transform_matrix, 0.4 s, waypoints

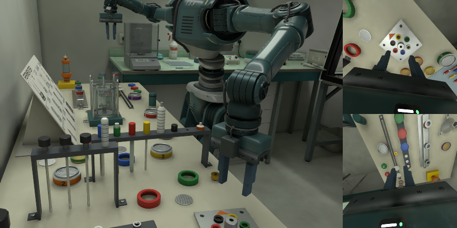R 360 -418 329, -1 0 -100, 100 0 -1, 20. L 253 705 121, -1 0 -100, -42 91 0, 50. Base. Camera 567 1168 449, -32 -89 -32, -95 32 5
right matrix: 0.001 1.000 -0.009 0.360 1.000 -0.001 0.001 -0.418 0.001 -0.009 -1.000 0.329; gripper: 0.020
left matrix: -0.907 -0.421 -0.013 0.253 -0.421 0.907 -0.003 0.705 0.013 0.003 -1.000 0.121; gripper: 0.050
base: 0.000 0.000 0.000

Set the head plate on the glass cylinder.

left matrix: -0.908 -0.419 0.000 0.250 -0.419 0.908 -0.006 0.708 0.002 -0.005 -1.000 0.028
